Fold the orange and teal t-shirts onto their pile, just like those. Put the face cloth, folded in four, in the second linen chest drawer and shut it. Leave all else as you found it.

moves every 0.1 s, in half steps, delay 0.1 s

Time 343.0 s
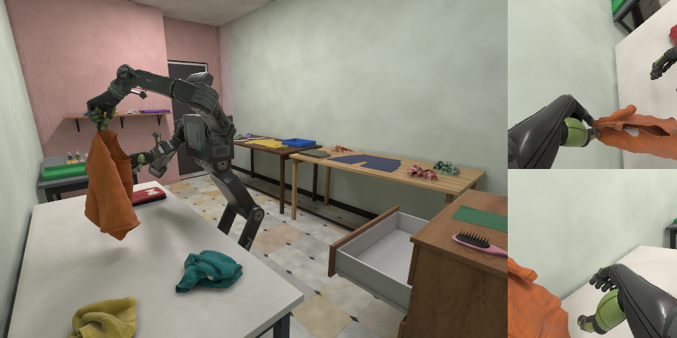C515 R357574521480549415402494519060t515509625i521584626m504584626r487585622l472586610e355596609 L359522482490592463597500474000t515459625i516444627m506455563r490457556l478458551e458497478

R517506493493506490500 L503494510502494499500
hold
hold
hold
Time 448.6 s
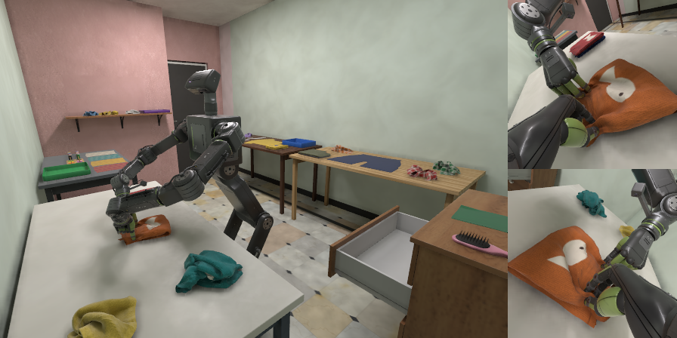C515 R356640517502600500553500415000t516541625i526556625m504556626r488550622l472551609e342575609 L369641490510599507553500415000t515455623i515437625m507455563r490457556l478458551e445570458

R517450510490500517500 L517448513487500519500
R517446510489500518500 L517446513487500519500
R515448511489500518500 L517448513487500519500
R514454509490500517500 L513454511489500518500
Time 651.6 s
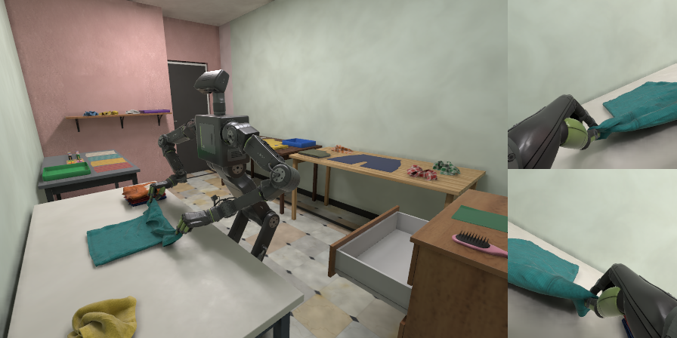C515 R361631565468580449434443451000t515539625i517552626m506545563r490543556l478542551e357562653 L424631479436577495565558549000t514460624i517448626m506455563r490457556l478458551e530567468

R525518521 L526516518
R514510512 L515510511
R505502504
L501498502
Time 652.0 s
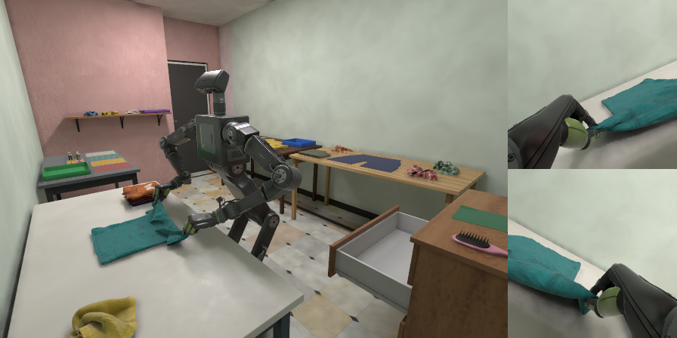C515 R365634568468580450434443451000t515539625i517552626m506545563r490543556l478542551e358565653 L429634482436577495565558549000t514460624i517448626m506455563r490457556l478458551e531568470

L500498500
hold
hold
R500500500 L497498500
hold
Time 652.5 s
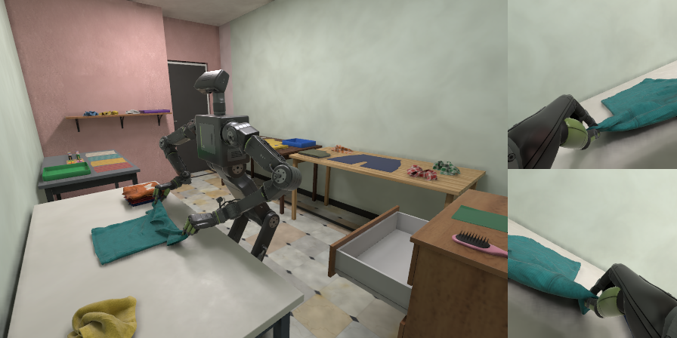C515 R365634568468580450434443451000t515539625i517552626m506545563r490543556l478542551e358565653 L429634482436577495565558549000t514460624i517448626m506455563r490457556l478458551e531568470

L499498498
hold
R500498500
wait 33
Ri509461475
hold
hold
hold
R500500500 L500500500
R500506503502500499500 L503506500500500497500
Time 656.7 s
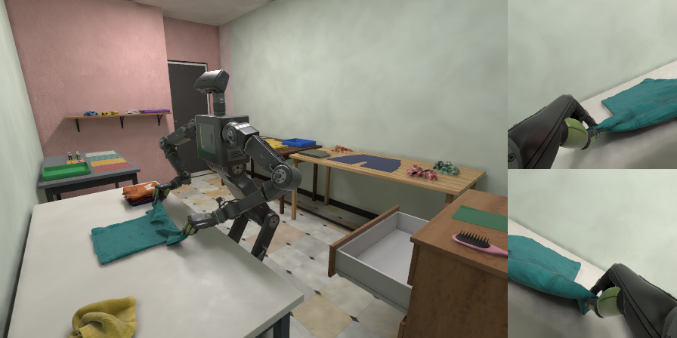C515 R365634568468580450434443451000t515539625i516552626m506545563r490543556l478542551e358565653 L429634482436577495565558549000t514460624i517448626m506455563r490457556l478458551e531568470

R502510506505500496500 L505512504504502495500
R505514506505500494500 L508516504505502494500
R505518506505500494500 L508516501504500492500
R504516505505500494500 L508516501504500492500
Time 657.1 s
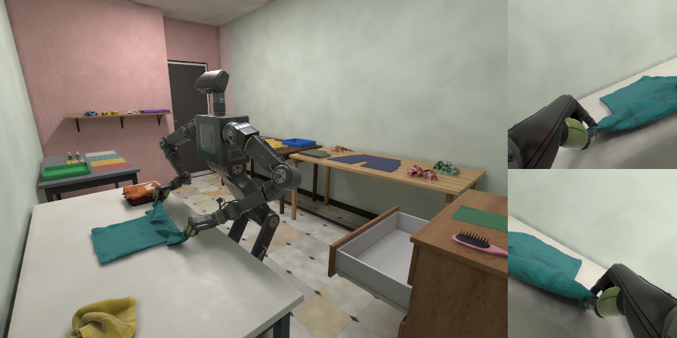C515 R366636569470582452433446450000t515539625i516552626m506545563r490543556l478542551e358565653 L430636483438579497568555550000t514460624i517448626m506455563r490457556l478458551e531568470

R502514506505502494500 L507514502505500494500
L504508502
hold
hold
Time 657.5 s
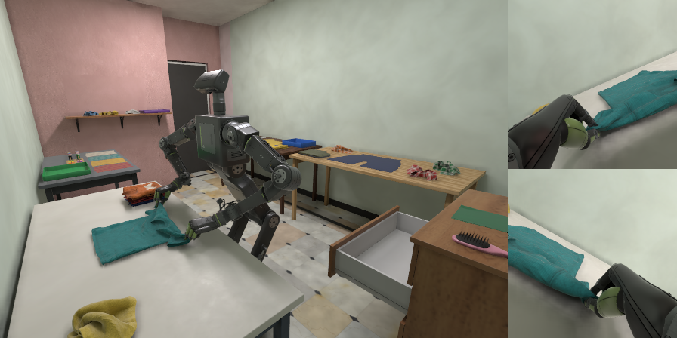C515 R366639570473585455430450448000t515539625i516552626m506545563r490543556l478542551e358566652 L431639483442581500570550551000t514460624i517448626m506455563r490457556l478458551e531568470

hold
Rt506540478i509461476 Lt506462479i509539476r499499500
R501500502t504530485i506472484m500500502r500499502l500499501 Lt504472486i506529484m500500502r499501502l500501501
Rt501508495i501495496m500499507r500499504l500499503 Lt502493496i501506496m500501507r500501504l500501503
Rt500492499i498512500m500499509r500499506l501497506 Lt501509500i498487501m500501507r500502508l501503506
Rt501489500i499512500m500499508r500499505l501498507 Lt501512500i499487499m500500506l501502507
R500498500t501487501i499512500r500500502 Lt501513501i499487500m500500502r500501505
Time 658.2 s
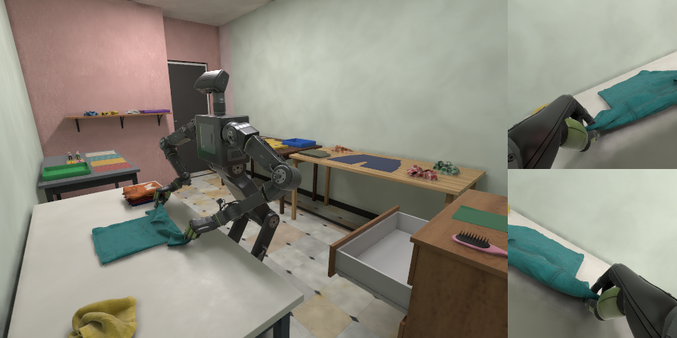C515 R366639570473585455430450448000t514539623i516555625m506544570r490541560l478540554e358566652 L431639483442581500570550551000t514461623i516445625m506456569r490459561l478460554e531568470

Rt500494501i499505500m500500502r500500502 Lt500506501i499495500m500500502r500500502
Rt500499500i500501500r500500502 Lt500501500i499500500m500500502r500500502
Ri500499500 Li500502500r500500501
Rr500500502 Lt500499500m500500502
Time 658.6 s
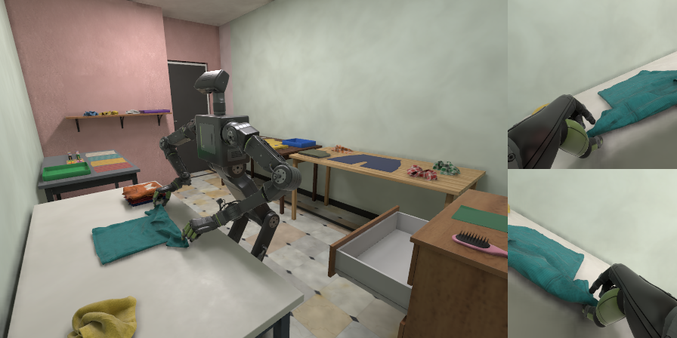C515 R366639570473585455431450448011t515528624i515565625m506543574r490541564l479539559e358566653 L431639483442581500570550551011t515472624i515435625m507456573r490459566l479461559e531568470

Lt500499500
Rr500499501
hold
R500498503t500495500i500505500 L502498499t500505500i500495500
R499490513502500496500 L511494492502500496500
R499482523502500493500 L522488486505500494500
R497476527504500492500t500499500e515466544 L527484480507500492500
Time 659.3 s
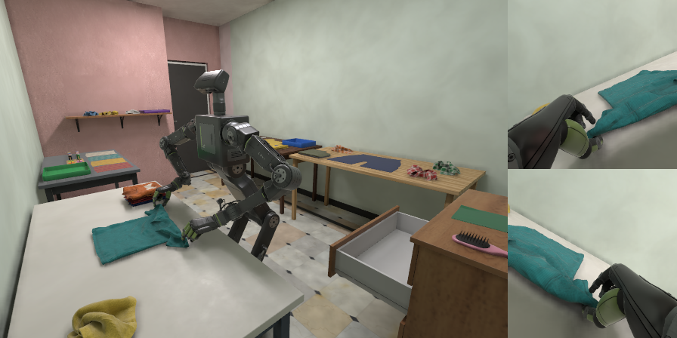C515 R366639571474585455430451448015t515525624i516568625m506543574r490540566l479539559e358564654 L432639482443582500570549552015t515474624i515432625m507456574r490460566l479461559e532567469

R496474525506498491500e516460545 L526480478506500491500
R495470524507498490500 L523478481506500491500
R493468518507500490500 L515476484507500490500
R494468509510502490500 L506474488504498485500
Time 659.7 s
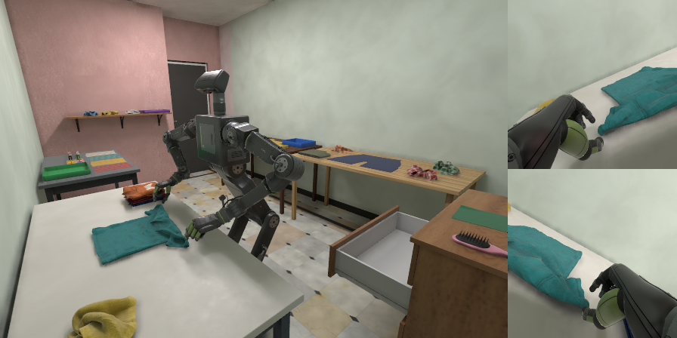C515 R366633577480589459427458446017t515524624i516569625m506543574r490540566l479539559e361556663 L438635478448585504573542554017t515476624i515431625m507456574r490460566l479461559e533556465

R494466499515502489500 L498470494503498480500
R493462490519500489500 L488466497502498476500
R490462483521500487500 L480462497501496474500
R487462475521502487500 L473462497500496473500
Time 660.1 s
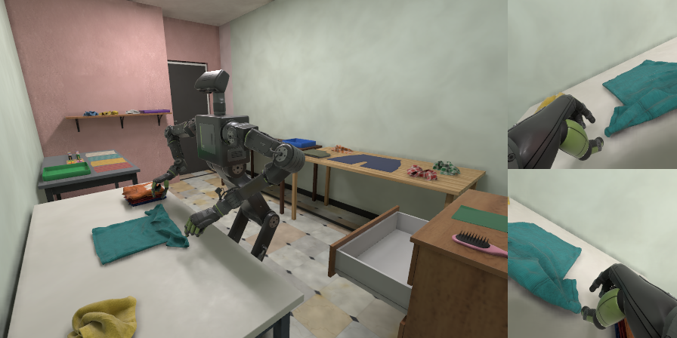C515 R365626577487594469424470442017t515524624i516569625m506543574r490540566l479539559e363549667 L438629476460592506577530556017t515476624i515431625m507456574r490460566l479461559e532548463

R486462468521502487500 L468462496499498471500
R487464462519502489500 L460462500500498473500
R485466456519502489500 L454462501501498474500
R482466451519502489500e456490433 L449462505501498474500
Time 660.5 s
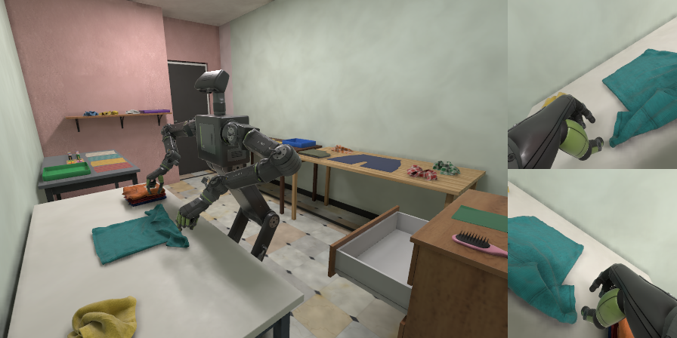C515 R362618571495598483421485440017t515524624i516570625m506543574r490540566l479539559e358547662 L431621475478598505580515558017t515476624i515431625m507456574r490460566l479461559e528551461

R481466447519502489500e453482425 L445462506501498474500e420568482
R483470446517502490500e458482422 L441464508501498477500e404562481
R486472443516502491500 L440464509500498480500
R487474445514502492500 L443466510499498481500
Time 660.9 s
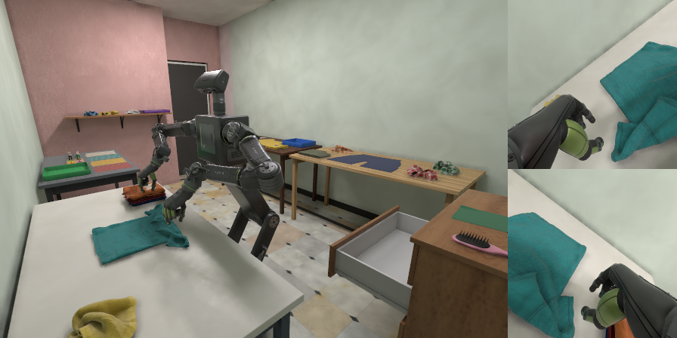C515 R358612560502600497420500440017t515524624i516570625m506543574r490540566l479539559e349544647 L420613476496600505581500559017t515476624i515431625m507456574r490460566l479461559e512565457

R489476451511500492500 L448470511500498483500
R494484472506500495500 L471482508
L491492504
hold
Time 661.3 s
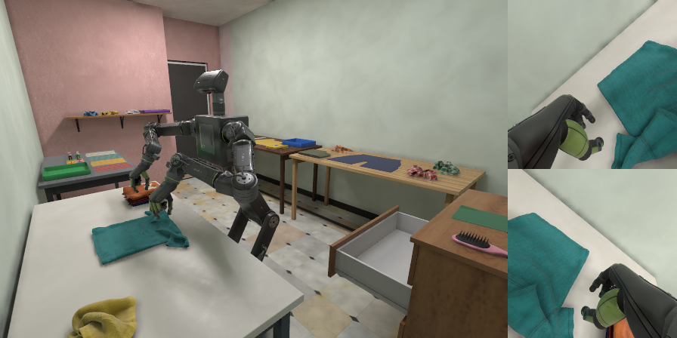C515 R355608550508600505420509440017t515524624i516570625m506543574r490540566l479539559e344541634 L409608478508600506580491559017t515476624i515431625m507456574r490460566l479461559e493572456

hold
hold
R500500500
R502500499
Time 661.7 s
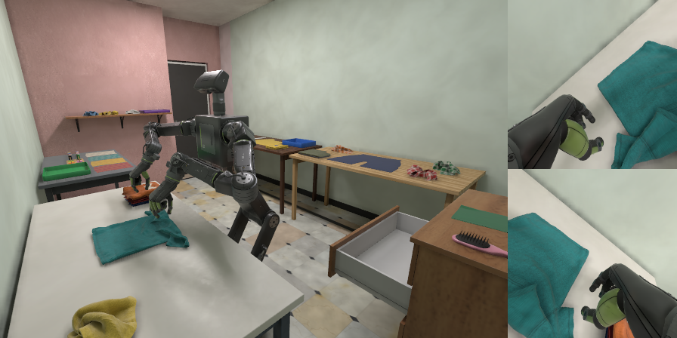C515 R356607551507600505420509441017t515524624i516570625m506543574r490540566l479539559e344541634 L409608478507600505580491560017t515476624i515431625m507456574r490460566l479461559e493572456

R503500500
hold
hold
hold
hold
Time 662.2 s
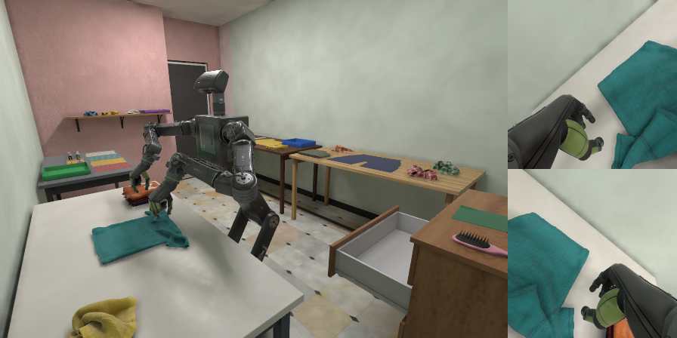C515 R356608550507600505420509441017t515524624i516570625m506543574r490540566l479539559e344541634 L409608478507600505580491560017t515476624i515431625m507456574r490460566l479461559e493572456

R507510500502500499500t500499500 L500510510500500497500t500501500i500499500
R513522498504500495500 L497522517504500495500
R519530496505500494500 L497530522505500494500
R522534496505500494500 L495534524505500494500
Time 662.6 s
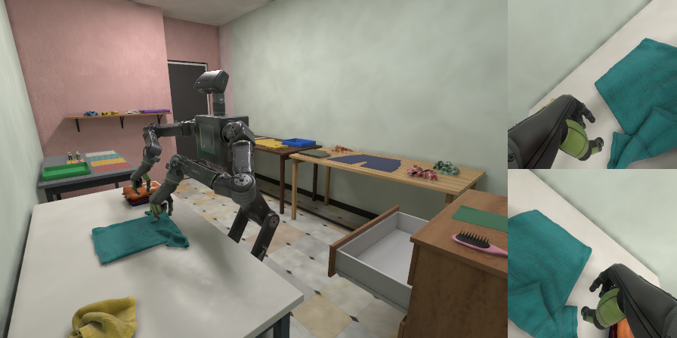C515 R357611550510599507420512441018t515524624i516570625m506543574r490540566l479539559e344543632 L409611481510599507580488559018t515476624i515430625m507456574r490460566l479461559e492574457

R523538498507500492500e497514475 L494536529506500491500
R525538497506500491500e498516474 L494538532506500491500
R526542496506500491500e498520474 L494542532507500492500
R528544497506500491500e500522473 L494546532509500491500
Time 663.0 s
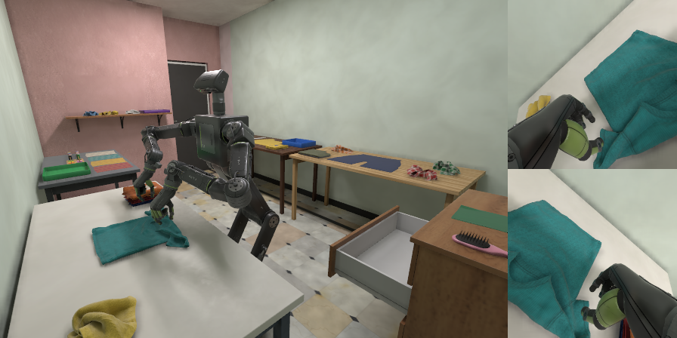C515 R363620549516598512421520441018t515524624i516570625m506543574r490540566l479539559e343546627 L407620487516598511579480558018t515476624i515430625m507456574r490460566l479461559e487578460

R526542496506500491500 L492542530507500490500
R525542497507500490500 L492540530506500491500
R523540498507500492500 L494538529505500494500
R522534496505500494500 L496536528505500494500
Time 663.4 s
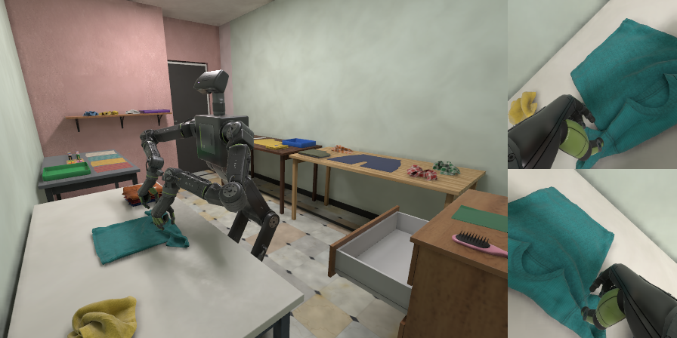C515 R368628549522596516423527443018t515524624i516570625m506543574r490540566l479539559e343551622 L406628493522596516577472557018t515476624i515430625m507456574r490460566l479461559e482584464

R520530497505500494500 L496532525505500494500
R518524497505500494500 L496524518505500494500
R510514497 L498514511
hold
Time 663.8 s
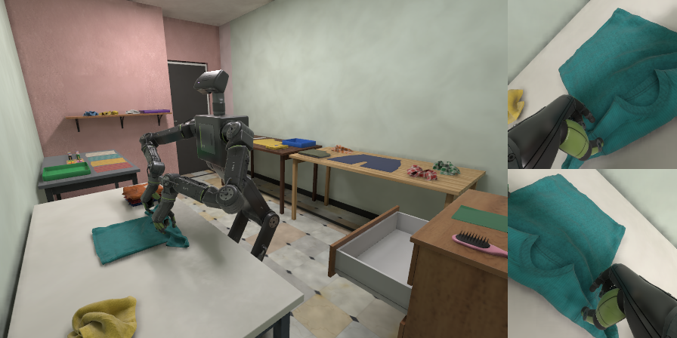C515 R372636548527594521424534444018t515524624i516570625m506543574r490540566l479539559e344556617 L405636498528594520575466556018t515476624i515430625m507456574r490460566l479461559e479588467

R501498502
hold
hold
hold
R503498500 L503498500
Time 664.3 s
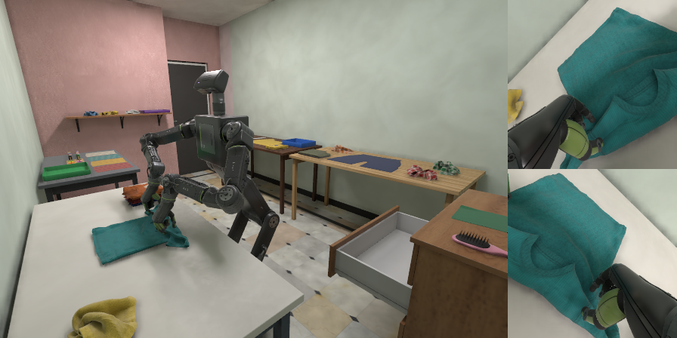C515 R372636548527594521425534444018t515524624i516570625m506543574r490540566l479539559e344556617 L405636499528594520575466556018t515476624i515430625m507456574r490460566l479461559e479588467

R504496502
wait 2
R500498500
hold
R501500502 L501500502
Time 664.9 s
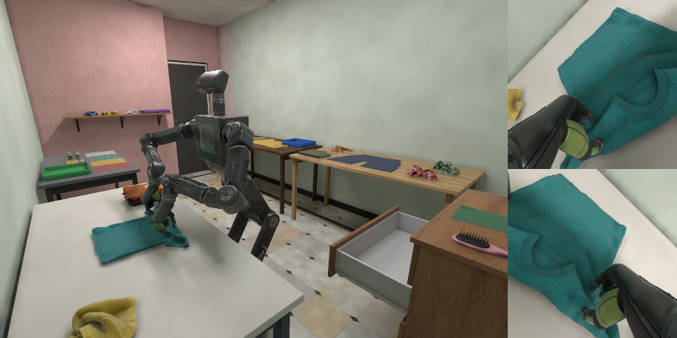C515 R373636548527594521424534444018t515524624i516570625m506543574r490540566l479539559e344556617 L405636499528594520575466556018t515476624i515430625m507456574r490460566l479461559e479588467

R504506502 L501504502
R505510504 L500506500
R505510504 L500508500
R505508504 L500508500
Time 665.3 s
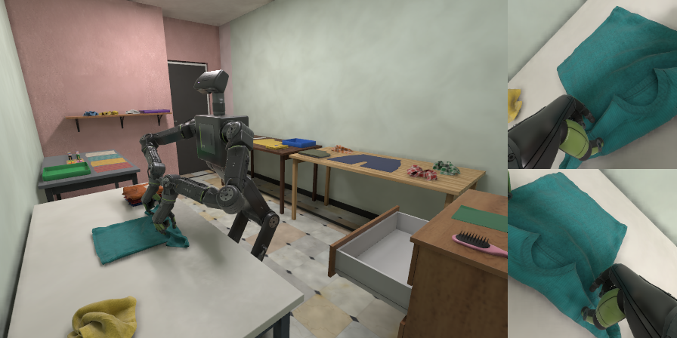C515 R373637548527594521425534444018t515524624i516570625m506543574r490540566l479539559e344557617 L405637499528594520575466556018t515476624i515430625m507456574r490460566l479461559e479588467

R505508504 L500508500
R504508505 L497508500
R504508505 L498506501
L500502500
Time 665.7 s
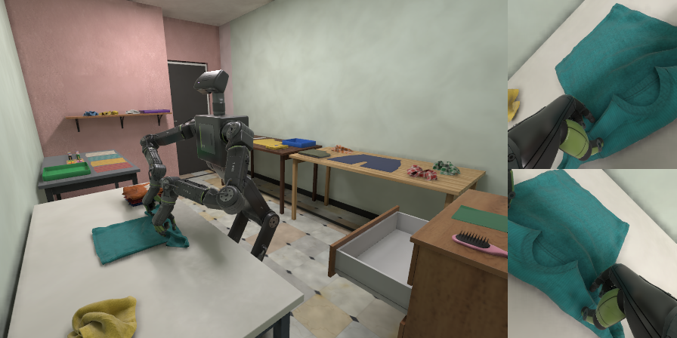C515 R374639549527594520425534444018t515524624i516570625m506543574r490540566l479539559e345558617 L405639498528594520575466556018t515476624i515430625m507456574r490460566l479461559e479589468

hold
R503498500499500498500
hold
hold
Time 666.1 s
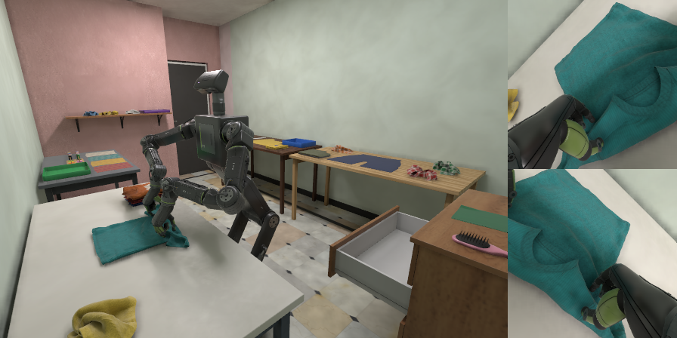C515 R374640549528594520425534444018t515524624i516570625m506543574r490540566l479539559e345559618 L405640498528594520575466556018t515476624i515430625m507456574r490460566l479461559e479589468

R502500503501500502500t500505500i499496500 L504500502t500495500i500505500
R504502502
Rt500505500i500496500 L504500502t500495500i500505500
Rt500504500i500495500 Lt500496500i500505500
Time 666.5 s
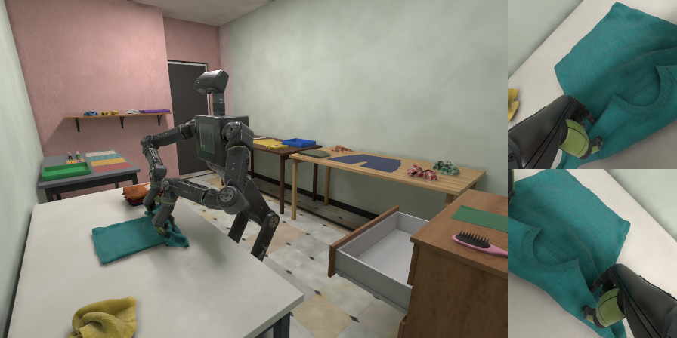C515 R374640549527594521425534444013t515527624i515567625m506543574r490540566l479539559e345559617 L405640498528594520575466556013t515473624i515433626m507456574r490460566l479461559e480589468

R501498502t500504500i500495500 Lt500496500i500505500
Rt500504500i500495500 Lt500496500i500505500
Rt500504500i501495500 Lt500496500i501505500
Rt500504500i501495500 Lt500496500i501505500
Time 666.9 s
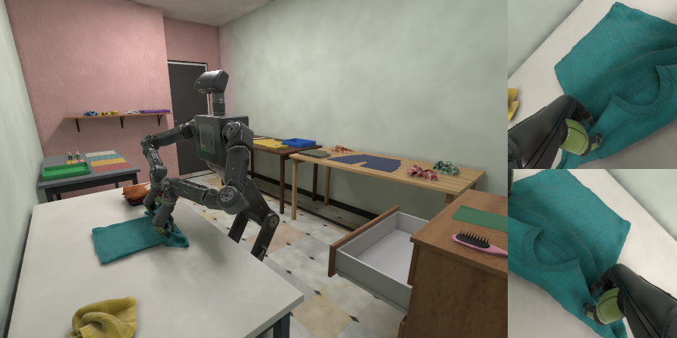C515 R374640549527594521425534444007t515531624i515562625m506543574r490540566l479539559e345559617 L405640498527594520575466556006t515469624i516438626m507456574r490460566l479461559e480589468

Rt500504500i501495500 Lt500496500i501506500
Rt500504500i501495500 Lt500496500i500505500
Rt499504500i500495500 Lt499496500i500506500
Rt499505500i500495500 Lt500496500i501506499
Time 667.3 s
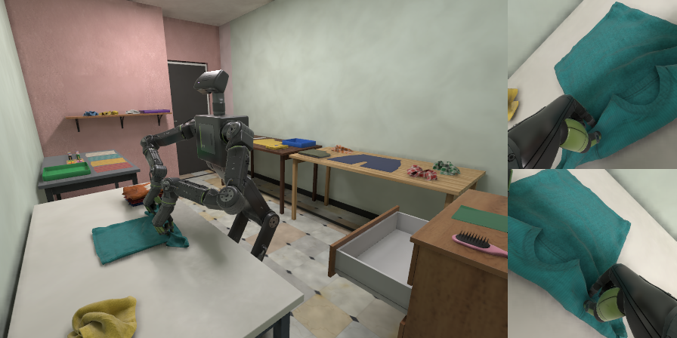C515 R374640549527594521425534444000t515536624i517556626m506543574r490540566l479539559e345559617 L405640498528594520575466556000t515464624i517445626m507456574r490460566l479461559e480589468

Rt500505500i501494499 Lt500495500i501506498
Rt500506500i501493498 Lt500494499i501506498
Rt500508499 Lt500494499i500503499
Rt501511496i501490496 Lt502483494i503516494m500500499r500500499l500499499
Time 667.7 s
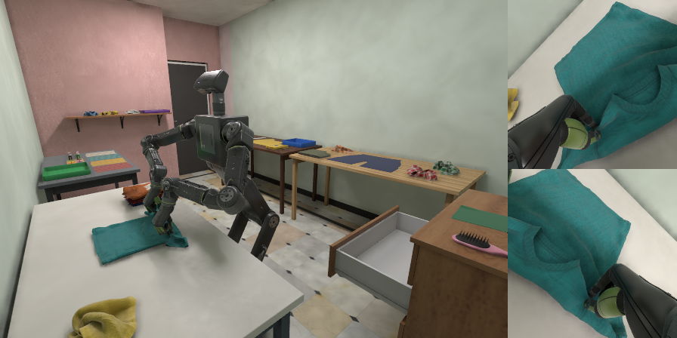C515 R374640549527594521425534444000t515538625i517553626m506543574r490540566l479539559e345559617 L405640498528594520575466556000t515462625i517448626m507456574r490460566l479461559e480589468

Rt503525489i505475489m500500497r500501498l500501498 Lt504470486i506530485m500500497r500500497l501500498
Rt505537479i508462478r500500497l501500497 Lt505460477i508540475l501500497
Rt506541477i509460475m500500497l501501497 Lm500500497r500500497l501499497
Ri509460475m500500497r500500497l501501497 Lm500500497r500500497l501499497
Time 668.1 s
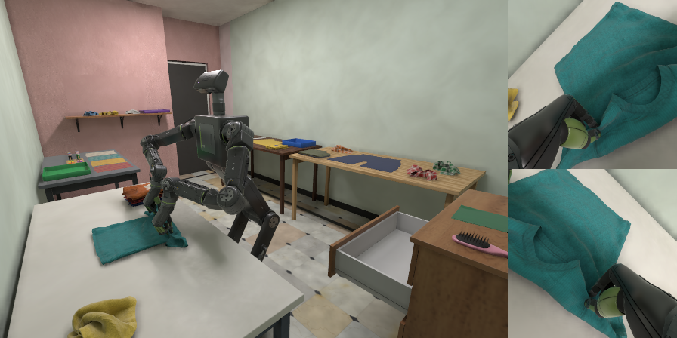C515 R374640549527594521425534444000t514539625i516553626m506543572r490541564l479539558e345559617 L405640498528594520575466556000t515461625i517448626m507456572r490460564l479461557e480589468

Rm500500497r500500497 Lm500500497r500500497
R502496503498500501500m500500497l500500498 L504496502500500503500m500500497r500500497l500500498
R510484507496500505500m500500497r500500497l500500498 L509486506496500505500m500500497r500500497l500500498
R515474511494500509500m500500497l500500498e498490507 L515474511494500509500m500500497l500500498
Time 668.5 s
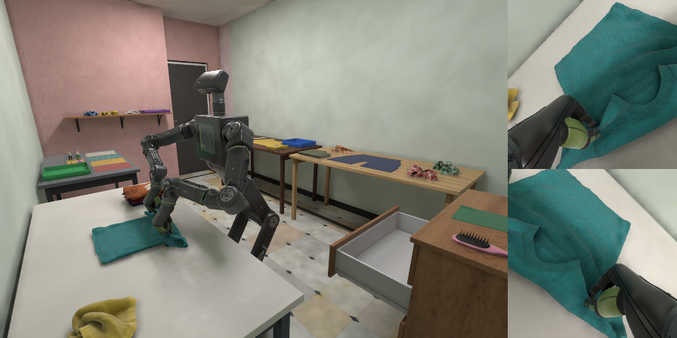C515 R374640550527594520424534444000t515540625i516553626m506544568r491540561l479540554e345559618 L405640499527594520576466556000t515460625i517448626m507456568r490460560l479460554e480589468

R517470513493500510500m500500497r500501497l500501498 L518470514493500510500m500500497r500499498l500499498
R517470513491500509500m500500497 L517470513493500510500m500500497r500499498
R519470513491500509500m500501498r499501498l500501499 L517472513494500509500m500499498
R515472511494500509500m500501498r499501499l500501499 L515472511494500509500r500499499l500499499
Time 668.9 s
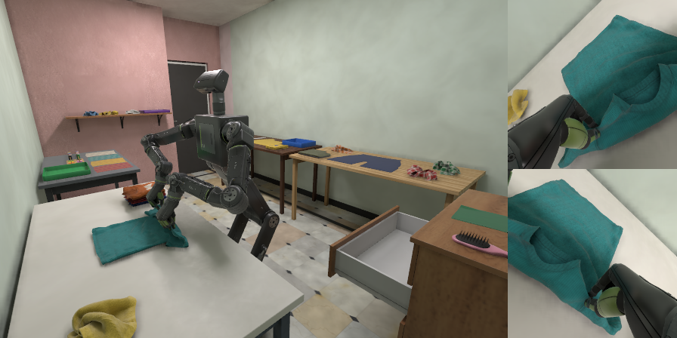C515 R377635552521597515422526442000t514540625i516553626m506544565r491541557l479541552e345557620 L408634501520597516578475557000t515460625i517448626m507456564r490459557l479459552e483588467

R510484507496500505500m500501499r499501499 L510484507m500499499
Rr500502499 Lr499499499
Lr499499499
L500498500
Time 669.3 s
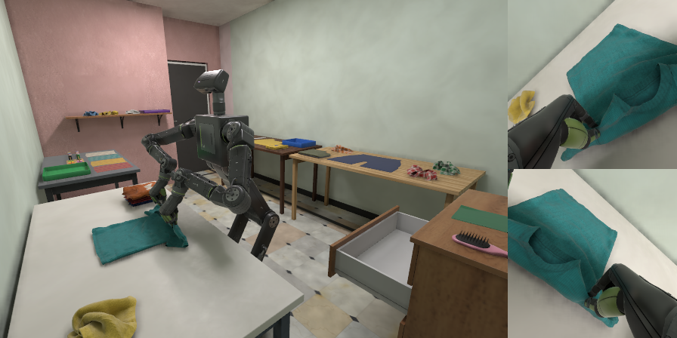C515 R379631553517598512421521442000t514540625i516553626m506545563r490542556l478542551e345558621 L410631502516598513579479558000t515460625i517448626m507455563r490458556l478458551e485588467

hold
hold
hold
R509496506498500504500 L511496509497500502500
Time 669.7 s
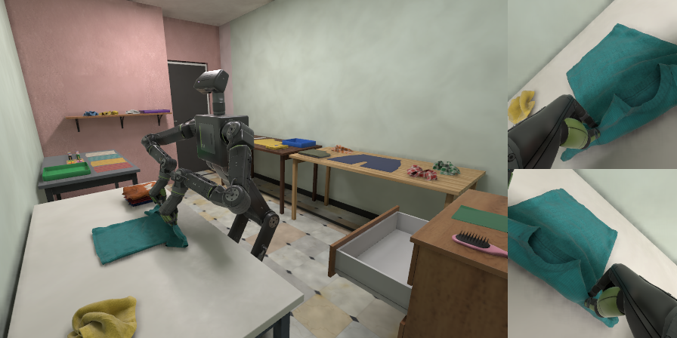C515 R379631553517598512422521442000t514540625i516553626m506545563r490543556l478542551e345558621 L410631502516598513579479558000t515460625i517448626m507455563r490457556l478458551e485588467

R518496511496500508500 L523492518495498506500e512500499
R525498517494500509500 L531492522493498508500
R527498520494500509500 L532494524491500509500
R528498522493500510500e505516496 L534496527491500509500
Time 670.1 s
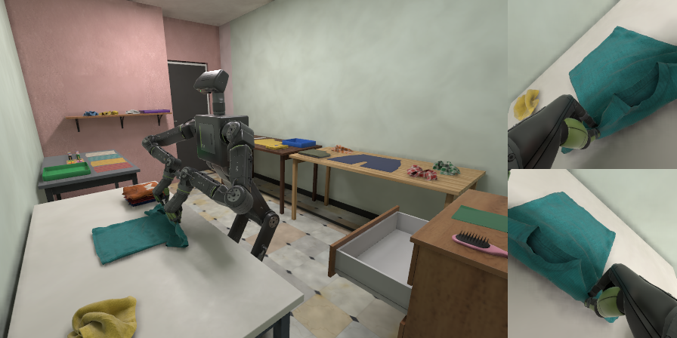C515 R382631556512599509421515441000t514540625i516553626m506545563r490543556l478542551e345560621 L414630505512599509579485559000t515460625i517448626m507455563r490457556l478458551e487588467

R528498522491500511500 L537498527491500511500
R528500522491500511500 L537500527491500511500
R530504520492500513500 L537502527491500511500
R531512522491500514500 L537510527489500513500
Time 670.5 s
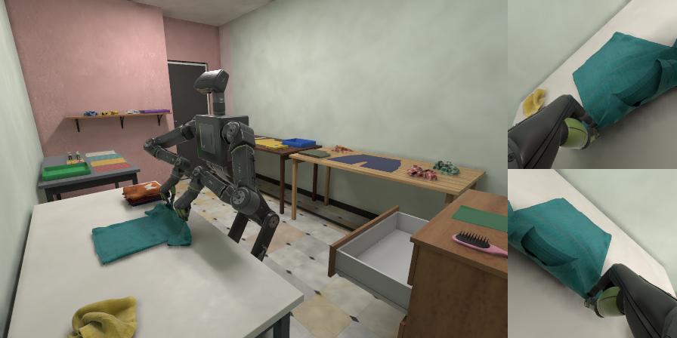C515 R388631560504600503420505440000t514540625i516553626m506545563r490543556l478542551e347564621 L421630511504600503580495560000t514459624i517448626m507455563r490457556l478458551e493591470

R528518522489500513500 L536520526489500513500
R525522521489500513500 L533526525489500513500
R521526519492500513500 L529530523491500511500e529508516
R519526516493500510500e528544514 L527530520493500510500e524504512
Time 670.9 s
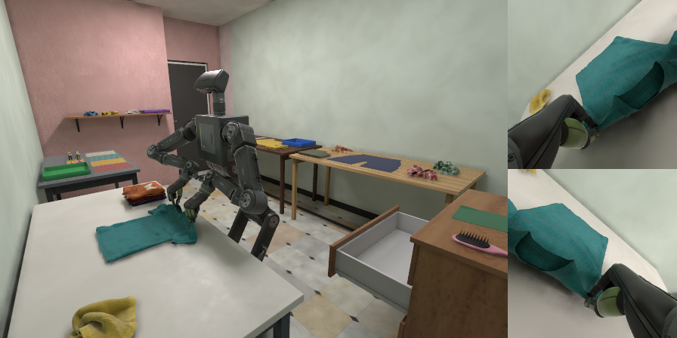C515 R393634563495600496420494441000t514540625i516553626m506545563r490543556l478542551e351573620 L428634515495600496580506560000t514459624i517448626m507455563r490457556l478458551e500593474

R517522513494500509500e529542526 L522526516494500509500
R510514510496500505500e519526519 L513514511496500505500
Re505508506 L505504504
L500500500
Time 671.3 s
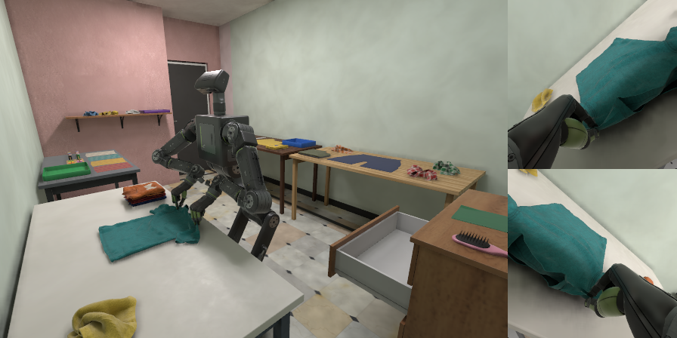C515 R396639566489599492420486441000t514540625i516553626m506545563r490543556l478542551e356581623 L432639518489599491579514559000t514459624i517448626m507455563r490457556l478458551e504594476

hold
hold
hold
R500498500
